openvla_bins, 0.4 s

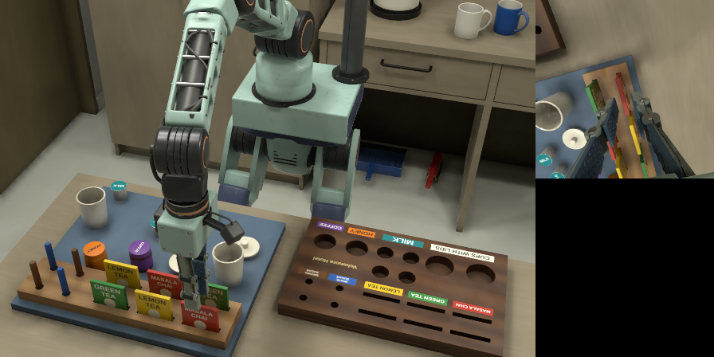R -117 184 1127, 1 79 61, -30 58 -76, 23. Base. Camera 965, 0 -79 -61

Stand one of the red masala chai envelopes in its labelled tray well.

130 145 142 128 128 128 43 128 128 128
